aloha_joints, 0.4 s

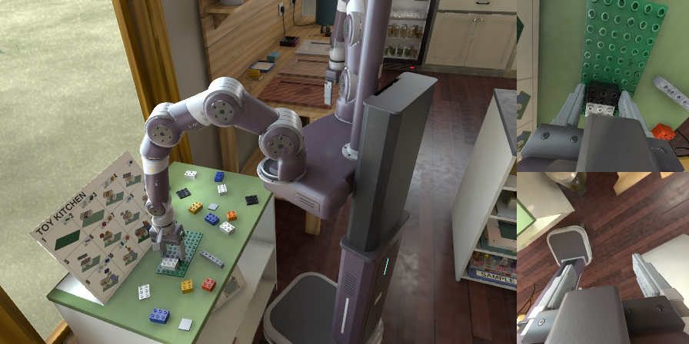R joints 46 12 19 124 0 25 -46, 263 -397 305, 0 0 -100, 0 -100 0, 94. L joints 39 55 44 72 0 9 -100, 343 417 31, 0 0 -100, -87 -49 0, 57. Torso joints 821. Base. Camera -429 780 945, 56 -57 -60, -74 -67 -5
[0.679, 0.963, 0.761, 1.250, 0.004, 0.162, -1.738, 0.61, 0.804, 0.206, 0.329, 2.164, 0.000, 0.444, -0.804, 1.00, 0.821, 0.000, 0.000, 0.000]

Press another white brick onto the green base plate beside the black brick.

[0.630, 0.850, 0.804, 1.362, -0.024, 0.127, -1.716, 0.61, 0.805, 0.207, 0.329, 2.164, 0.000, 0.443, -0.806, 1.00, 0.821, 0.000, 0.000, 0.000]
